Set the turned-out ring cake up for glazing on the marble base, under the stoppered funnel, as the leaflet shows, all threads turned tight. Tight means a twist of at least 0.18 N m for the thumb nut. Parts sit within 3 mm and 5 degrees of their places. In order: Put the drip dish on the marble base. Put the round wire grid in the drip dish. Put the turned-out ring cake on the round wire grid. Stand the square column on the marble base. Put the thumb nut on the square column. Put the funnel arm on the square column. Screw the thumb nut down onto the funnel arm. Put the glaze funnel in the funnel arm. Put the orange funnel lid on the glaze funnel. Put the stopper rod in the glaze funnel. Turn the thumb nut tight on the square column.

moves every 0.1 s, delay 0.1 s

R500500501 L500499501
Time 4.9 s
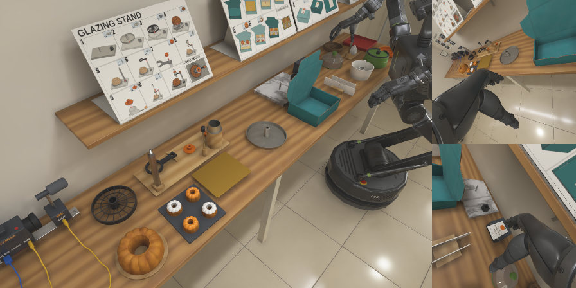C544 R680681659500600500401500515096t515488623i521606624m504606625r487607622l472604602e755627716 L672676494500600500599500485096t515512623i521394624m504394625r487393622l472396602e755672466

B500502498
B499506494
B498512487
R500499499 B498519481
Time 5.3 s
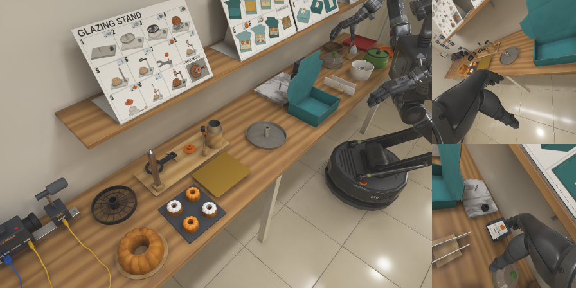C544 R681682659500600500401500516096t515488623i521606624m504606625r487607622l472604602e756627715 L671676494500600500599500484096t515512623i521394624m504394625r487393622l472396602e754672466

B498526475
B497532469
B496537462
B496543457
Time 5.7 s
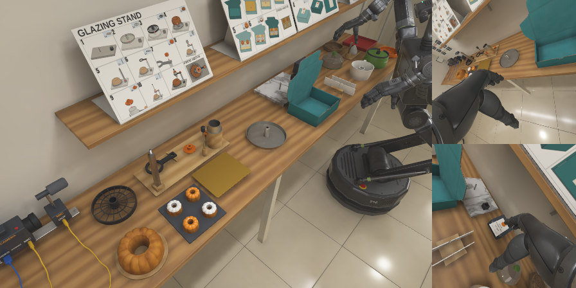C544 R685682654500600500403500524096t515488623i521606624m504606625r487607622l472604602e764627706 L662676491500600500597500476096t515512623i521394624m504394625r487393622l472396602e744672457

B496548452
B496553447
B496556443
B495561439
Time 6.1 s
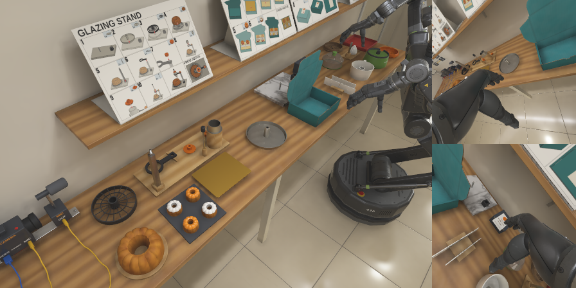C544 R692681645500600500407500538096t515488623i521606624m504606625r487607622l472604602e776627687 L646676487500600500593500462096t515512623i521394624m504394625r487393622l472396602e723672443

B495562438
B495565435
B496568432
B496570430
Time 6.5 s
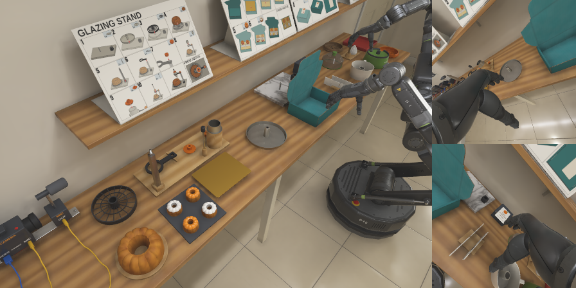C544 R699681633500600500416500554096t515488623i521606624m504606625r487607622l472604602e789627659 L624676486500600500584500446096t515512623i521394624m504394625r487393622l472396602e692672428

B496570430
B495569431
B495569431
B496567432
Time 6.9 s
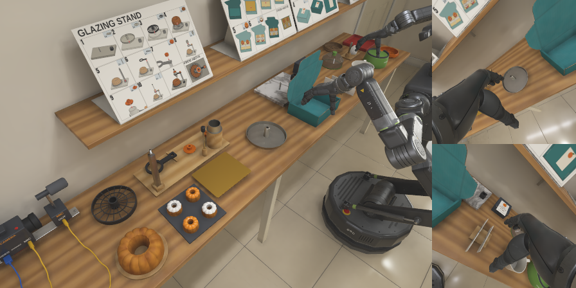C544 R703681618500600500429500570096t515488623i521606624m504606625r487607622l472604602e797627625 L599676489500600500571500430096t515512623i521394624m504394625r487393622l472396602e655672419

B496565434
B496564436
B495561439
B495558442
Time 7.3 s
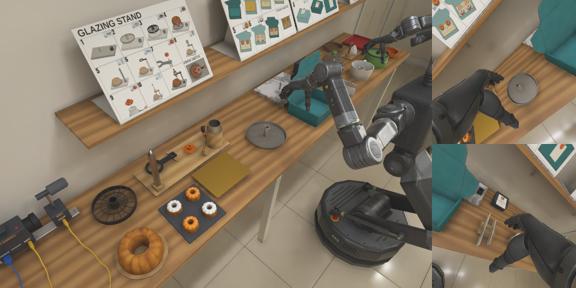C544 R704681604500600500443500582096t515488623i521606624m504606625r487607622l472604602e798627592 L578676497500600500556500417096t515512623i521394624m504394625r487393622l472396602e619672418

B496553447
B496549451
B496544456
B496538462
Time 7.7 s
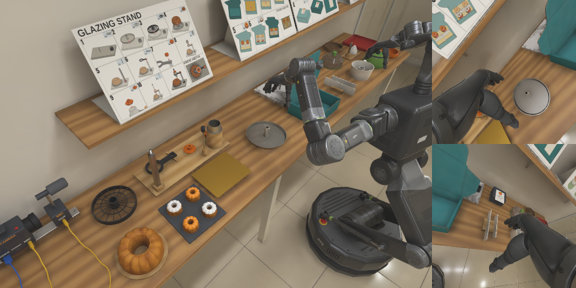C544 R703681592500600500457500590096t515488623i521606624m504606625r487607622l472604602e794627565 L562676506500600500543500410096t515512623i521394624m504394625r487393622l472396602e589672421

B497532468
B498526473
B498520480
B498514486
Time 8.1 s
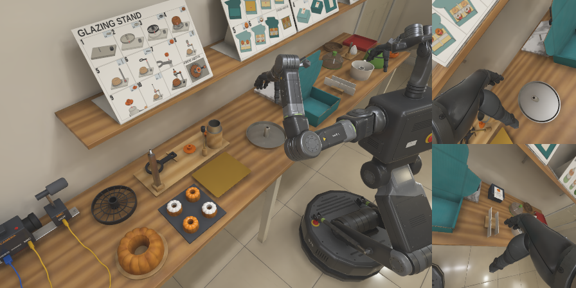C544 R702681585500600500465500594096t515488623i521606624m504606625r487607622l472604602e790627549 L554676513500600500535500406096t515512623i521394624m504394625r487393622l472396602e571672426

B499507493
hold
hold
hold
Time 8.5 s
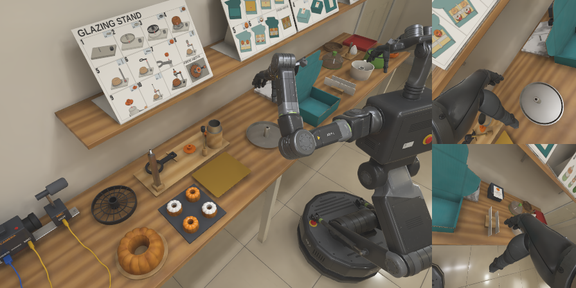C544 R701681584500600500467500594096t515488623i521606624m504606625r487607622l472604602e788627545 L552676514500600500533500406096t515512623i521394624m504394625r487393622l472396602e567672428

hold
hold
R500503501e499499497 L500502501
R501511502499500500500e496501493 L501509502499500500500e504502498
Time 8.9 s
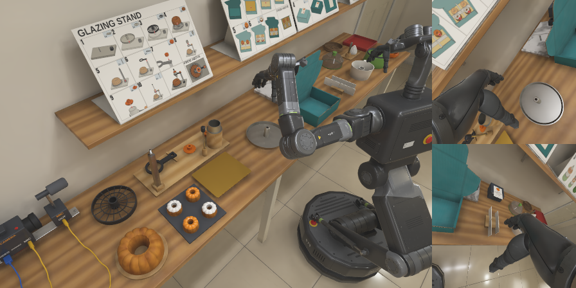C544 R701681584500600500467500594096t515488623i521606624m504606625r487607622l472604602e788627545 L552677514500600500533500406096t515512623i521394624m504394625r487393622l472396602e567672428

R501521503e494507490 L501519503e507506496
R501528503e494514491 L501527503e509512495
R501531502e495518493 L500530503e510517495
R501526501e497520495 L501526501e508518497
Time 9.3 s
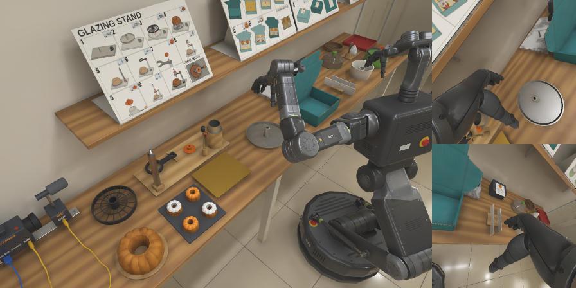C544 R701691585500600499467501594096t515488623i521606624m504606625r487607622l472604602e786629542 L552685515500600499533499406096t515512623i521394624m504394625r487393622l472396602e569674426

R501521500e498521495 L501521500e507519499
R501516499e499522494 L502516499e506520501
R502511498e501523492 L502511498e505520502
R502503498501500500500e501513491 L502502497501500500500
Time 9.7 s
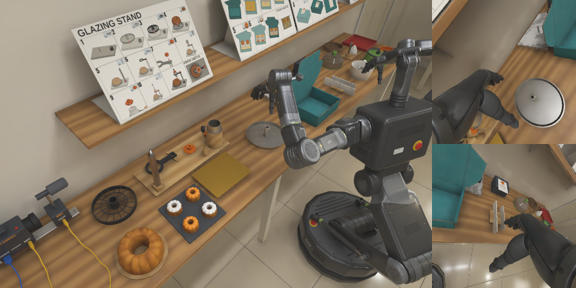C544 R701699585500600499467501594096t515488623i521606624m504606625r487607622l472604602e785637540 L552694515500600499533499406096t515512623i521394624m504394625r487393622l472396602e572682426

R502498498e500503494
Re500497497
hold
hold
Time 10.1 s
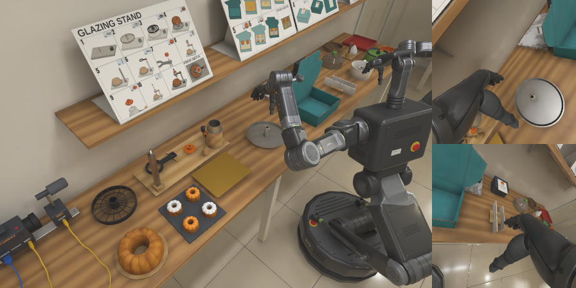C544 R701699584500600500467500594096t515488623i521606624m504606625r487607622l472604602e785640537 L552694514500600500533500406096t515512623i521394624m504394625r487393622l472396602e573685426

hold
hold
Li501500500r500513502l500503502
Li502500500m501500500r501546492l502524507
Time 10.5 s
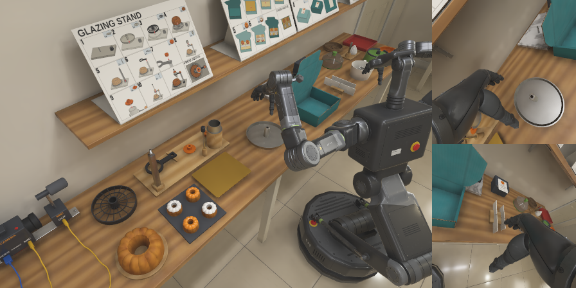C544 R701699584500600500467500594096t515488623i521606624m504606625r487607622l472604602e785640537 L552694514500600500533500406096t515512623i521394624m504394625r487394622l472396602e573685426

Li502500500m502500500r502561468l506556494
Lr502548450l507560465
Lr502520459l504536454
Ll501507468
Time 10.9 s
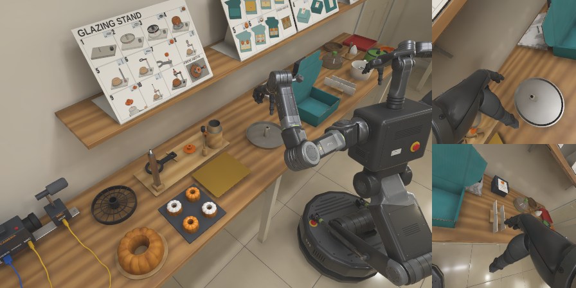C544 R701699584500600500467500594096t515488623i521606624m504606625r487607622l472604602e785640537 L552694514500600500533500406096t515512623i523394624m506394625r490460581l479460583e573685426

Ll500499487
Lt500499500i500503501m500501500r500499495l501499495
L501506501502502499500t500494501i500510501m500507500
L502515501504506497500t500489501i500514501m500512500
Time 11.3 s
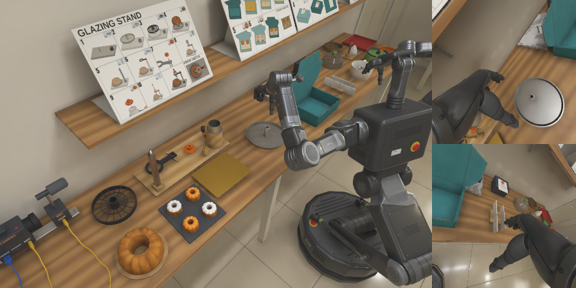C544 R701699584500600500467500594096t515488623i521606624m504606625r487607622l472604602e785640537 L552694514500600500533500406096t515511623i523396625m506395625r490460568l479461561e573685426

L502525502506511494500t500485501i501512500m500512500
L502530502508515491500t500487500i501510500m500512500r500500499
L501534502510517488500t500495500i500504500m500505500
L500534502510518487500t500495500i500503500m500505500
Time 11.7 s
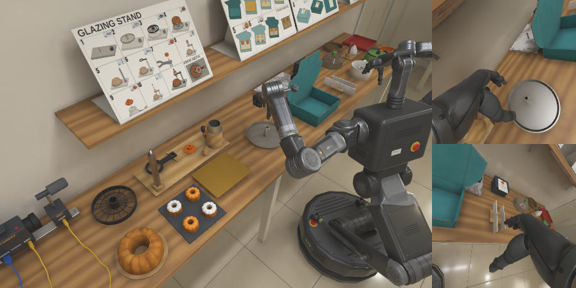C544 R701699584500600500467500594096t515488623i521606624m504606625r487607622l472604602e785640537 L553704515510599508518506402068t515495624i524413626m506410625r490460567l479461560e574691423

L501533503509517487500t500495500m500501500
L501531504508516488500t500499500i500500499
L501528503506513490500t500498500i500501500m500502500
L501524503504510492500t500501500
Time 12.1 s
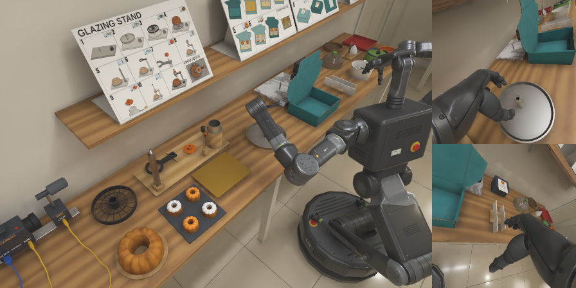C544 R701699584500600500467500594096t515488623i521606624m504606625r487607622l472604602e785640537 L554717517529594515498517401063t515492624i524414625m506412625r490460566l479461560e574698422

L502516502502506495500
hold
L501501500500501500500
hold
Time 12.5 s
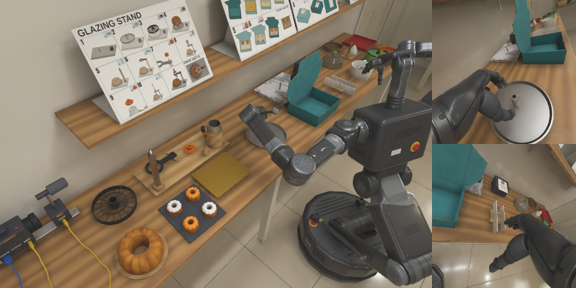C544 R701699584500600500467500594096t515488623i521606624m504606625r487607622l472604602e785640537 L554723517536592516492520402062t515492624i524415626m506414625r490460566l479461560e573700423

hold
L504506502
L507515503
L510523504499500500500
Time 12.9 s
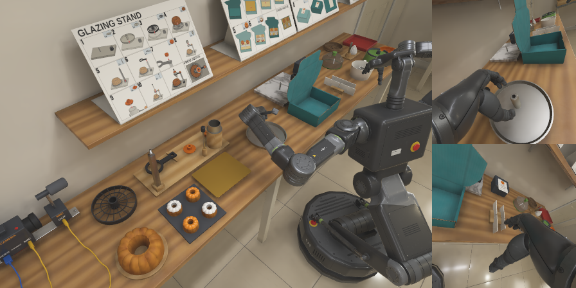C544 R701699584500600500467500594096t515488623i521606624m504606625r487607622l472604602e785640537 L555724518536592515491520402062t515492624i524415626m506414625r490460566l479461560e573700423

L510525505
L510523505
L508518504
L505510502
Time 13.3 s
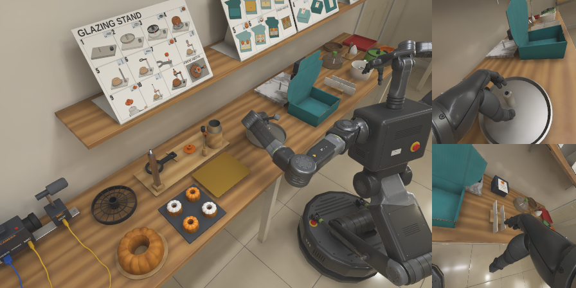C544 R701699584500600500467500594096t515488623i521606624m504606625r487607622l472604602e785640537 L558734519536592515491519402062t515492624i524415626m506414625r490460566l479461560e574700422

hold
hold
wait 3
L501497500
hold
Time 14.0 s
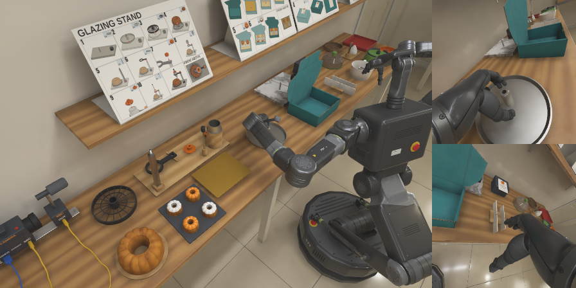C544 R701699584500600500467500594096t515488623i521606624m504606625r487607622l472604602e785640537 L559736520536592515491519402062t515492624i524415626m506414625r490460566l479461560e574700422

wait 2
Lt500497500i500502500m501503500
Lt500495500i500505500m501505500
Lt500495500m500505500
Lt500495500i500505500m500505500
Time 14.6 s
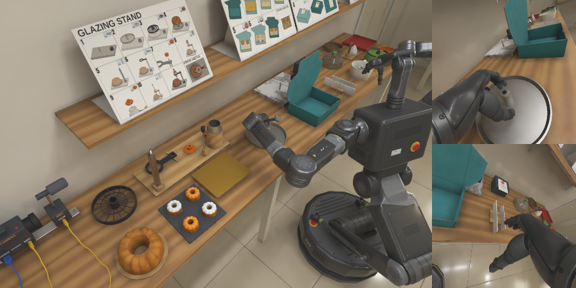C544 R701699584500600500467500594096t515488623i521606624m504606625r487607622l472604602e785640537 L559735519536592515491519402058t515490624i524417626m507417625r490460566l479461560e574700422

Lt500496500i500505500m500505500
Lt500496500i500505500m500505500
Lt500496500i500505500m500505500
Lt500496500i500506500m500505500
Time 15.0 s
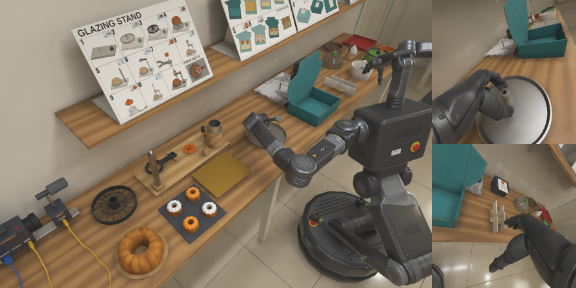C544 R701699584500600500467500594096t515488623i521606624m504606625r487607622l472604602e785640537 L559735520536592515491519402046t515484624i524423626m506423625r490460566l479461560e574700422

Lt500496500i500506500m500505500
Lt500496500i500506500m500505500
Lt500496500i500506500m500505500
Lt500496500i500506500m500505500
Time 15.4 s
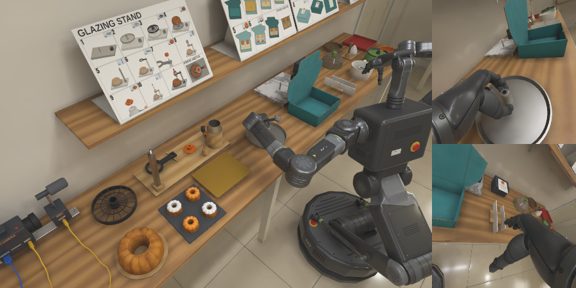C544 R701699584500600500467500594096t515488623i521606624m504606625r487607622l472604602e785640537 L559735520536592515491519402034t515480624i524431626m506429625r490460566l479461560e574700422

Lt500496500i500501500m500505500
L501499500t500495500m500505500
Lt500495500m500505500
Lt500495500m500501500
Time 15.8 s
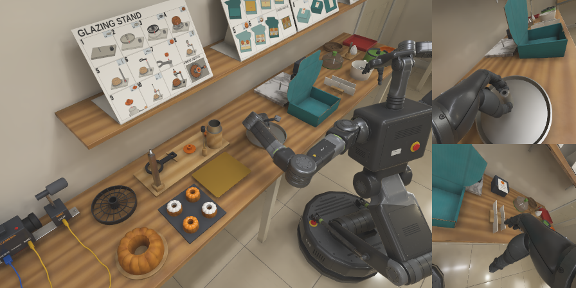C544 R701699584500600500467500594096t515488623i521606624m504606625r487607622l472604602e785640537 L559735520536592515491519402025t515475624i524433626m506435626r490460566l479461560e574700422

Lt499495500
Lt500495499i499504499m500504498l500500499
Lt501486495i499509497m499510496r500500497l500500497
Lt502483494i499510497m499512495
Lr500500497l501500497
Lm500510496r500500497l501499498
Lr500500497l501499498
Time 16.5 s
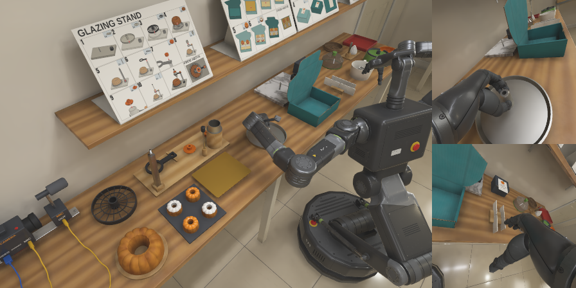C544 R701699584500600500467500594096t515488623i521606624m504606625r487607622l472604602e785640537 L559735520536592515491519402019t515471624i524436625m506437625r490460563l479461556e574700422

Lr500500497l500500498
hold
Lt501483495r500499497l500500498
L501493501
L501483501
L500477512r500499498l500499498
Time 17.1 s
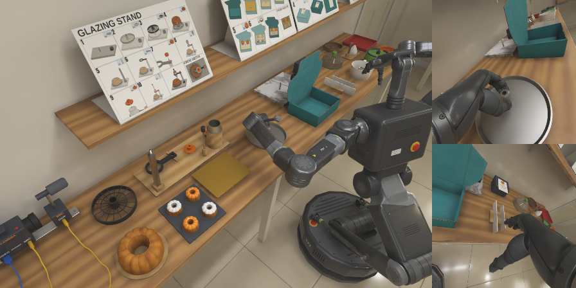C544 R701699584500600500467500594096t515488623i521606624m504606625r487607622l472604602e785640537 L559735520536592515491519402019t515471624i524436625m506438625r490459558l479460553e574700422

L498477528500501500500t502481494
L497484545500502499500t502479493i498509498m499511496
L496490555500502499500t502476492i498510497m499512495r499499499l500499499
L496493559500502500500t502475491i498511497m500513495
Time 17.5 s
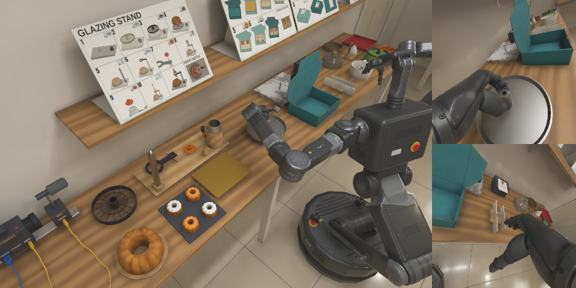C544 R701699584500600500467500594096t515488623i521606624m504606625r487607622l472604602e785640537 L558727529537592514490519402018t515471624i524436625m506438625r490459557l478459551e567699430

L497493559501502501500r499498499
L499492559501502501500
L501491558501503500500
L502489558500503500500
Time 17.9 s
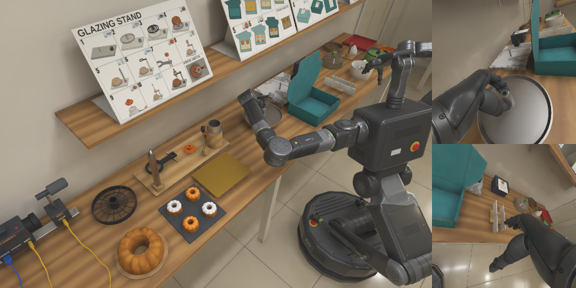C544 R701699584500600500467500594096t515488623i521606624m504606625r487607622l472604602e785640537 L556726551537592513487519403018t515471624i523436625m507438626r490457556l478458551e556702450

L504488557500503501500e490505560
L507485558501503501500e494499563
L510482557501504501500
L515479553501504500500
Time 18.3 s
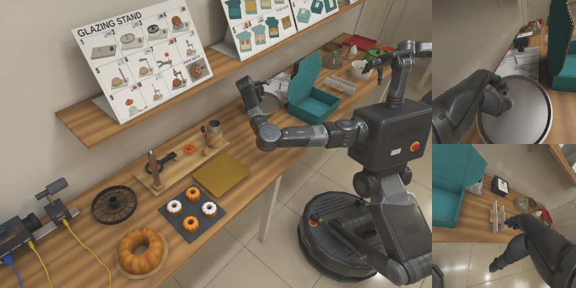C544 R701699584500600500467500594096t515488623i521606624m504606625r487607622l472604602e785640537 L557722574538592511483519403018t515471624i523436625m507438626r489457555l478458551e551704474

L521477550500504501500
L527476548501504501500
L532480545501504501500
L537486543501503500500
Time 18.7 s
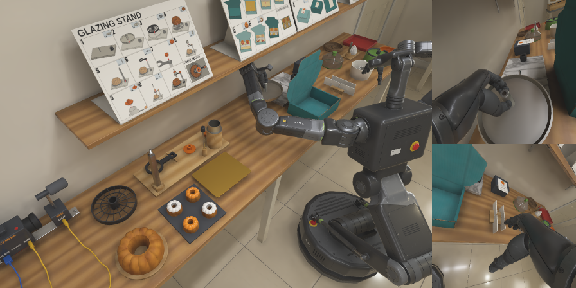C544 R701699584500600500467500594096t515488623i521606624m504606625r487607622l472604602e785640537 L564714595538592509477519405018t515471624i523436625m507438626r489457555l478458551e553702497

L541493540500503500500e516492539
L543499537e516494535
L542504532500502500500e515497529
L537506525
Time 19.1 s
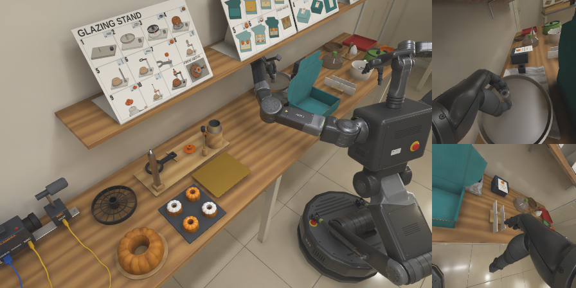C544 R701699584500600500467500594096t515488623i521606624m504606625r487607622l472604602e785640537 L579712611539592507473519406018t515471624i523436625m507438626r489457555l478458551e559699513

L529506518501501500500
L519503511
hold
L503499500
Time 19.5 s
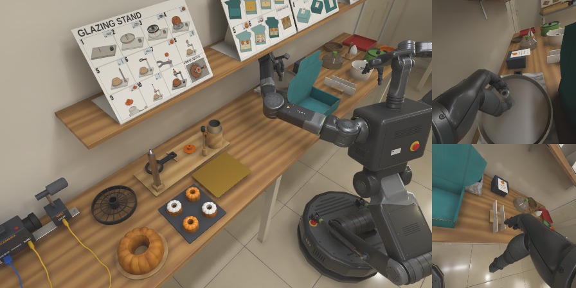C544 R701699584500600500467500594096t515488623i521606624m504606625r487607622l472604602e785640537 L590714620539592507471519406018t515471624i523436625m507438626r489457556l478458551e563699520

hold
hold
hold
hold
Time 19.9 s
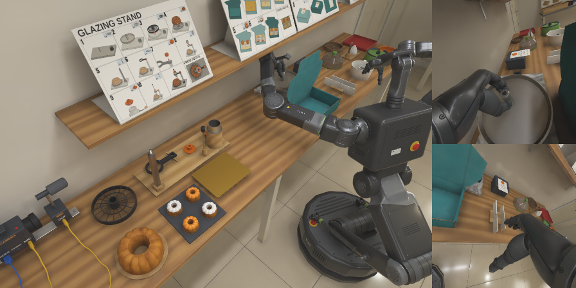C544 R701699584500600500467500594096t515488623i521606624m504606625r487607622l472604602e785640537 L591715620539592507471519406018t515471624i523436625m507438626r489457555l478458551e563700521

L500498498
hold
hold
hold
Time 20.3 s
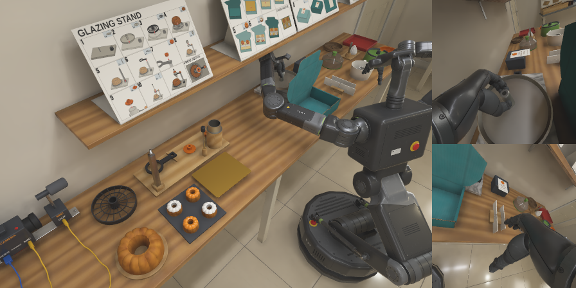C544 R701699584500600500467500594096t515488623i521606624m504606625r487607622l472604602e785640537 L591715620539592507471519406018t515471624i523436625m507438626r489457555l478458551e563700520

L501498499500500501500
L502498498499500503500
L502499498498500505500
L502501498
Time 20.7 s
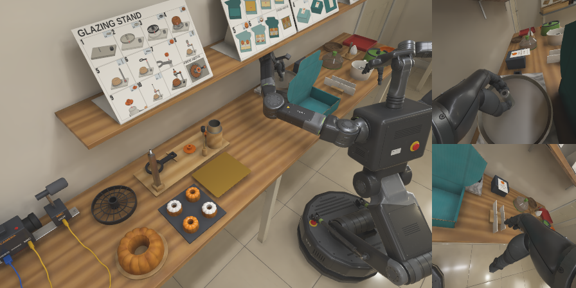C544 R701699584500600500467500594096t515488623i521606624m504606625r487607622l472604602e785640537 L591715620538592507471519406018t515471624i523436625m507438626r489457555l478458551e563699520

L501503499
L500504499500500501500
L500504499
L501504498
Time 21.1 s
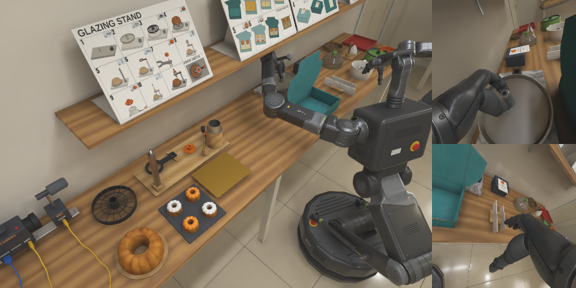C544 R701699584500600500467500594096t515488623i521606624m504606625r487607622l472604602e785640537 L591717619534594505471516406018t515471624i523436625m507438626r489457555l478458551e563699521

L501504498
L501504499
L501504499
L501505499
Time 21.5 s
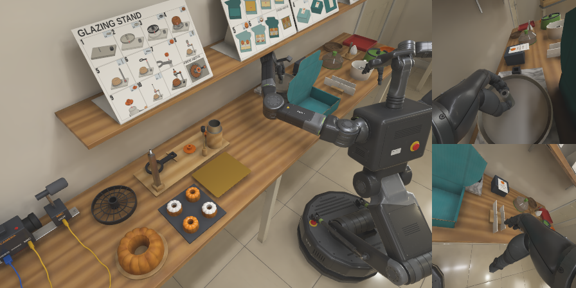C544 R701699584500600500467500594096t515488623i521606624m504606625r487607622l472604602e785640537 L591719619534594505470516406018t515471624i523436625m507438626r489457555l478458551e563700520

L500505499
L500504499
L501504499
L501504499
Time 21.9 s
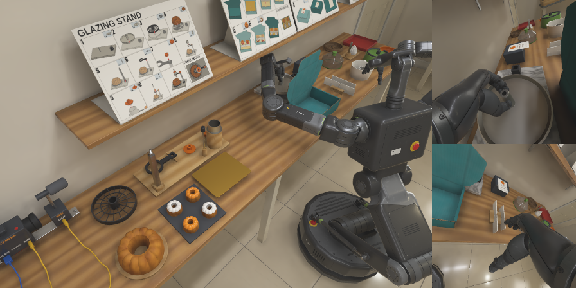C544 R701699584500600500467500594096t515488623i521606624m504606625r487607622l472604602e785640537 L591722619534594505470516406018t515471624i523436625m507438626r489457555l478458551e562702520

L501505499
L500504499
L501504499
L501504499
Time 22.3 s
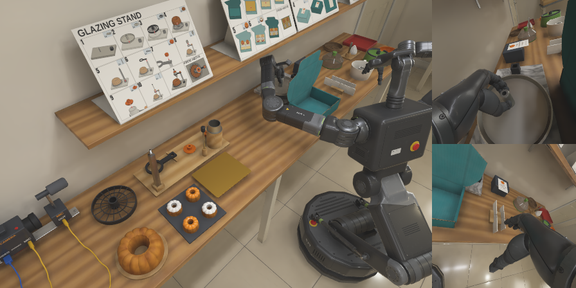C544 R701699584500600500467500594096t515488623i521606624m504606625r487607622l472604602e785640537 L591724619534594505470516406018t515471624i523436625m507438626r489457555l478458551e562703519

L501504499
L500504499
L500504499
L500505499
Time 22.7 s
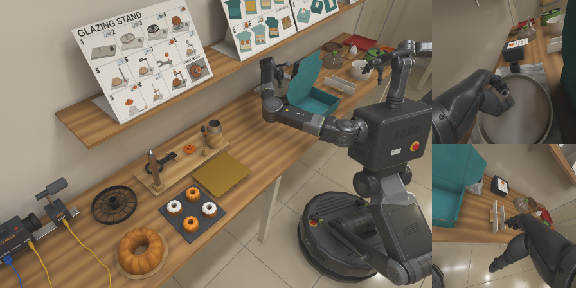C544 R701699584500600500467500594096t515488623i521606624m504606625r487607622l472604602e785640537 L591727619534594505470516406018t515471624i523436625m507438626r489457555l478458551e562704519

L500504499e500499500
L501504499
L501501499
L501501499
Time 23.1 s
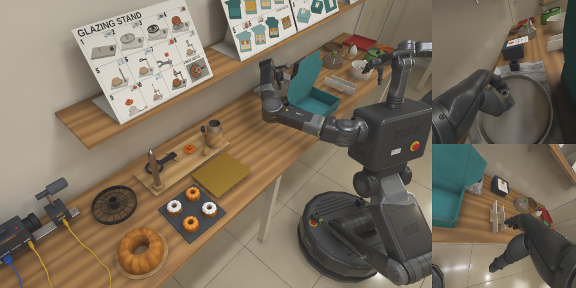C544 R701699584500600500467500594096t515488623i521606624m504606625r487607622l472604602e785640537 L591729619534594505470516406018t515471624i523436625m507438626r489457555l478458551e562704519

hold
hold
L500498499
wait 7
L500499499500503500500t502479493i499509498m499512495
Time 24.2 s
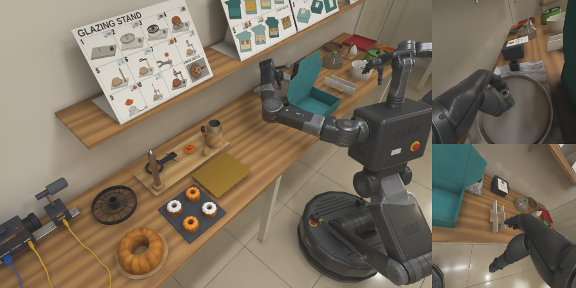C544 R702699584500600500467500594096t515488623i521606624m504606625r487607622l472604602e785640537 L591729619534594505470516406018t516470624i524436625m507438626r489457555l478458551e562704519

L501501500500507500500t501491498i500504499m499505498
L501501500500511500500t500501500i499500500m500499500
L501501499500514500500t499501500i499499500
L500500499500515500500t499501500i500498500m501498500
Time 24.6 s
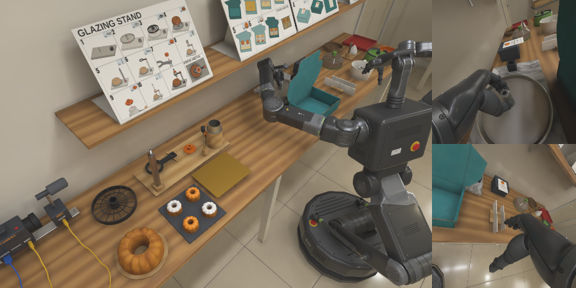C544 R701699584500600500467500594096t515488623i521606624m504606625r487607622l472604602e785640537 L591729619534594502461516409021t517472624i524435626m506437626r489457555l478458551e563705521

L500500499500515500500
L499498497500514500500
L497498495500512500500
L492498490500508501500i499502499
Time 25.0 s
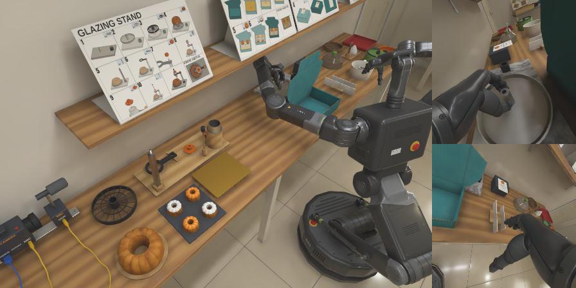C544 R701699585500600500467500594096t515488623i521606624m504606625r487607622l472604602e785640537 L590730619534594495444516419024t516473624i524432626m507434626r489457555l478458551e568705527

L488498485
L484498481i499506499m500505499
L481499478499501500500i499512498m500510498
L478499475i498518497m500516496
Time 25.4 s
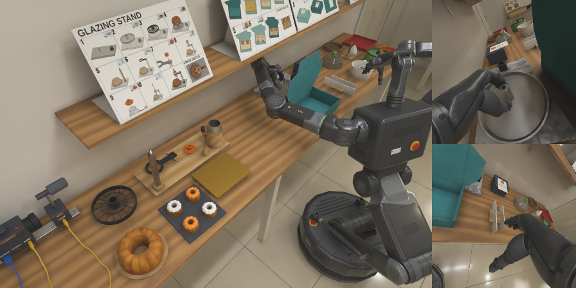C544 R702699585500600500467500594096t515488623i521606624m504606625r487607622l472604602e786640537 L588729616533594494440516422037t516473624i525418627m507422629r489457555l478458551e567705527

L476499473i497525496m500522494e489500483
L474499473i497529495m500524493e489500482
L473499473i496534493m500528491e489499482
R498498497 L473499473i495538492m500530490
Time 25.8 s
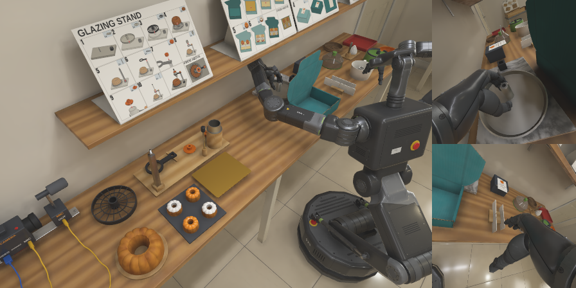C544 R703699585500600500467500594096t515488623i521606624m504606625r487607622l472604602e786640536 L583729610533594493439516422039t516473624i526416627m506422629r489457555l478458551e564706522

R498498498 L475499476i494536490m499527490
L482499482i494536489m499521491
L489500489i496540487m500498501
Li498544486m501487506
